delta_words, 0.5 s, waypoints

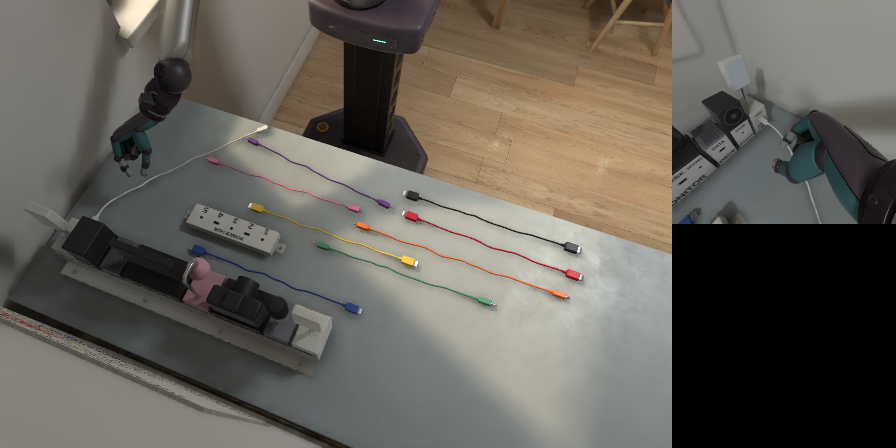R -471 907 565, 0 76 -65, -100 0 -1, 7, tips 15 31 124, 16 62 126, 7 44 72, -10 40 65, -22 40 58. Base. Camera 1797, -1 90 43, 100 1 0

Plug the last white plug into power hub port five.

R right 127 down 5 away 102 tipnear 10 ccw 49 tipright 5 close 1t500500500i500499499m500500502r500500500l501499502 B500500501
